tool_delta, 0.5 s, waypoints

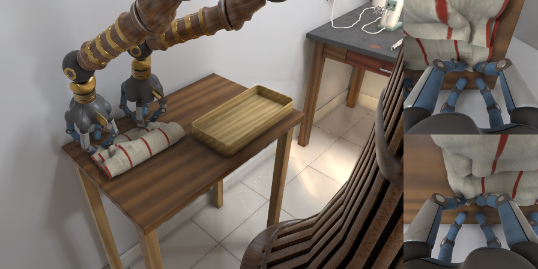R -225 657 966, -12 98 13, -99 -12 3, 40, tips 0 -29 179, 31 0 179, 0 31 179, -31 0 179. L -363 657 836, -12 99 12, -4 12 -99, 39, tips 0 30 179, 31 0 179, 0 -30 179, -31 0 179. Base. Camera 679, -2 61 79, 100 4 0

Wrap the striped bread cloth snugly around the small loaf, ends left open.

R508501502500500500481t500509501i491500500m500489500r509500500 L511500503501500500481t500491501i491500501m500510500r510500500 B500500500
